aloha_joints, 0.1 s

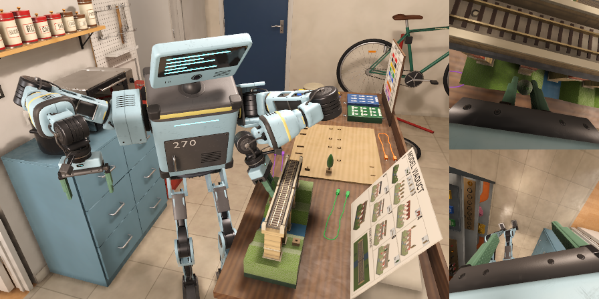R joints 8 122 26 116 119 -81 36, 411 -369 216, 0 0 -100, 0 -100 0, 110. L joints 135 37 -113 132 80 -98 152, 406 223 94, 25 42 -87, 85 -52 -1, 25. Torso joints 408. Base. Camera 1299 -121 788, -86 17 -48, 22 97 -5
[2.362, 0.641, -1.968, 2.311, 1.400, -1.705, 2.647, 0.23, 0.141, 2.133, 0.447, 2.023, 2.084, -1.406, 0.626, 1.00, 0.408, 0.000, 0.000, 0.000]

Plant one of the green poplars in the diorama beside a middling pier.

[2.351, 0.639, -1.974, 2.311, 1.385, -1.701, 2.653, 0.00, 0.141, 2.133, 0.448, 2.023, 2.084, -1.406, 0.626, 1.00, 0.408, 0.000, 0.000, 0.000]
